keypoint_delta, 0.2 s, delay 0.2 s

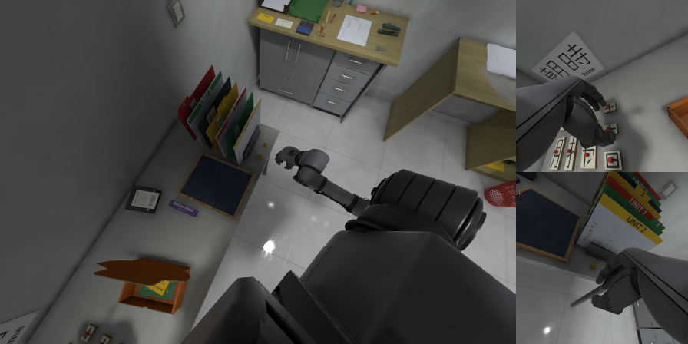R 120 763 290, 0 100 0, -73 0 69, 20, tips 15 29 124, 22 65 125, 5 64 125, -12 65 122, -32 66 110. L -589 740 -392, -1 100 -1, 100 1 -9, 49, tips 15 -15 124, 23 -79 126, 5 -79 126, -14 -79 122, -35 -80 109. Base. Camera 901, 0 95 31, 100 0 0

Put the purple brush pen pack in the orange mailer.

R500500500496500504503500497m500500500r500500500l500500500 L508449595502499475500502510t500501500i500501500m500500500r500500500l500500500 B500500500
